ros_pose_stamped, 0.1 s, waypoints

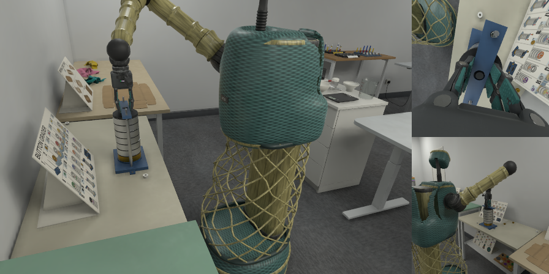R 598 -147 269, -1 0 -100, 99 -13 -1, 36. Base. Camera 812 995 698, -42 -79 -45, -89 45 4
pose: {position: {x: 0.5978, y: -0.1471, z: 0.2691}, orientation: {x: -0.753, y: -0.658, z: 0.003, w: 0.004}}
gripper: {position: 0.0356}
base: {forward: 0.0000, left: 0.0000, turn_left: 0.000}

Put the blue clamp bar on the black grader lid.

pose: {position: {x: 0.5978, y: -0.1474, z: 0.2609}, orientation: {x: -0.753, y: -0.658, z: 0.002, w: 0.003}}
gripper: {position: 0.0257}
